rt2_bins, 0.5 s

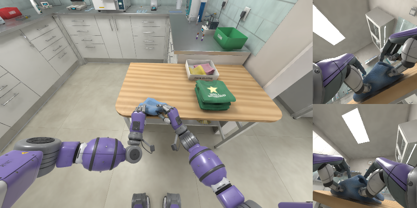R 484 -12 849, 63 73 -26, 40 -2 92, 19, tips 15 23 125, 15 70 126, 7 43 75, -10 40 66. L 487 62 847, 91 -13 -41, -41 0 -91, 19, tips 15 -23 124, 16 -70 125, 6 -44 74, -10 -40 66. Base. Head 0 52. Camera 161 0 1310, 62 0 -78, 0 -100 0

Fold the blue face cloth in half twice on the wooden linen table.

0 114 116 127 128 128 128 202 128 128 128 128 128 128 128 128 128 128 128 128 111 130 128 128 128 128 201 128 128 128 128 128 128 128 128 128 128 128 128 128 128 128 128 128
